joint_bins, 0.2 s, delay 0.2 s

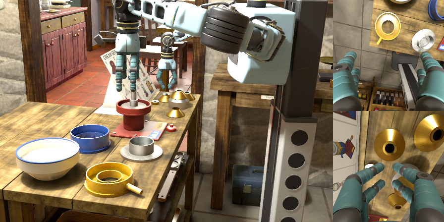R joints 71 97 -96 95 -89 64 -5, 339 -548 88, 0 1 -100, -100 -5 0, 14, tips 19 -15 131, 19 15 131, -19 15 131, -19 -15 131. L joints 114 62 -100 107 104 -98 135, 447 272 329, 0 0 -100, 0 -100 0, 112, tips 19 66 131, 19 -66 131, -19 -66 131, -19 66 131. Torso joints 693. Base. Camera 342 1397 631, 0 -94 -33, -100 0 2

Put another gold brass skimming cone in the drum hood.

125 124 127 122 130 124 125 32 128 128 128 128 128 128 128 128 128 128 128 128 128 128 128 128 128 128 128 255 128 128 128 128 128 128 128 128 128 128 128 128 128 128 128 128
